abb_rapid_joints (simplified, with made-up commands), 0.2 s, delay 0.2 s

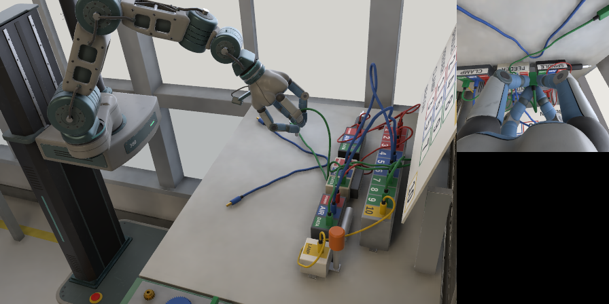R joints 60 -86 22 100 11 22 -27, 660 35 994, 60 9 -79, 55 68 50, 8, tips 0 -18 155, 19 0 157, 0 9 152, -8 0 151. Torso joints 579. Base. Camera 938 -900 1634, -37 72 -59, 92 38 -12
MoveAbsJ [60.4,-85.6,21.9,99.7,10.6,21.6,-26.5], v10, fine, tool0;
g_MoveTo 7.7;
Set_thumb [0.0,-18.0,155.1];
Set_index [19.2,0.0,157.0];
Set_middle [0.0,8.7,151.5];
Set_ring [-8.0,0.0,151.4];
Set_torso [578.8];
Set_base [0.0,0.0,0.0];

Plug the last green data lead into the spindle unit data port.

MoveAbsJ [49.2,-75.7,31.6,86.2,11.9,25.2,-26.7], v300, fine, tool0;
g_MoveTo 0.0;
Set_thumb [0.0,5.3,141.7];
Set_index [-19.7,0.0,128.0];
Set_middle [0.0,-16.2,131.6];
Set_ring [17.0,0.0,131.5];
